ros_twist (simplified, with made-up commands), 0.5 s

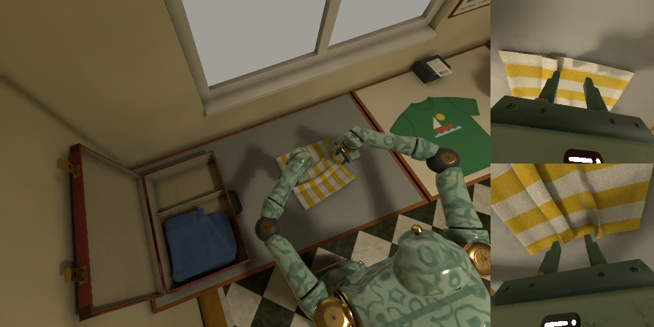R 649 -145 58, 1 0 -100, 100 6 1, 44. L 638 101 63, 3 0 -100, 100 3 3, 44. Base. Camera 324 379 1110, 41 -8 -91, -34 -94 -7

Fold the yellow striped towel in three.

right_twist: {linear: {x: -0.109, y: -0.016, z: 0.001}, angular: {x: 0.01, y: -0.07, z: 0.19}}
right_gripper: {position: 0.044}
left_twist: {linear: {x: -0.151, y: -0.010, z: -0.002}, angular: {x: 0.00, y: -0.07, z: 0.13}}
left_gripper: {position: 0.044}
cmd_vel: {linear: {x: 0.000, y: 0.000}, angular: {z: 0.000}}
